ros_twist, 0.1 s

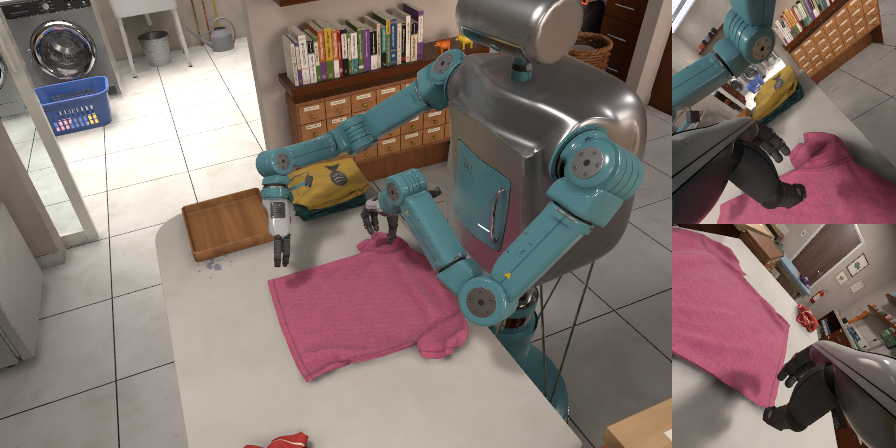R 562 -165 76, 13 1 -99, 24 97 4, 41, tips 15 19 125, 21 75 125, 4 75 125. L 317 -120 90, 0 1 -100, -25 97 1, 45, tips 15 -17 124, 21 -77 125, 4 -77 125. Base. Camera 716 799 899, -23 -76 -61, -94 34 -7

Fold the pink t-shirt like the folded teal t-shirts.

right_twist: {linear: {x: 0.041, y: 0.034, z: -0.022}, angular: {x: -0.06, y: -0.03, z: 0.34}}
right_gripper: {position: 0.041}
right_thumb: {thumb_x: 0.000, thumb_y: 0.000, thumb_z: 0.000}
right_index: {index_x: 0.000, index_y: 0.000, index_z: 0.000}
right_middle: {middle_x: 0.000, middle_y: 0.000, middle_z: 0.000}
left_twist: {linear: {x: -0.015, y: -0.149, z: -0.032}, angular: {x: 0.01, y: -0.02, z: -0.33}}
left_gripper: {position: 0.045}
left_thumb: {thumb_x: 0.000, thumb_y: 0.000, thumb_z: 0.000}
left_index: {index_x: 0.000, index_y: 0.000, index_z: 0.000}
left_middle: {middle_x: 0.000, middle_y: 0.000, middle_z: 0.000}
cmd_vel: {linear: {x: 0.000, y: 0.000}, angular: {z: 0.00}}
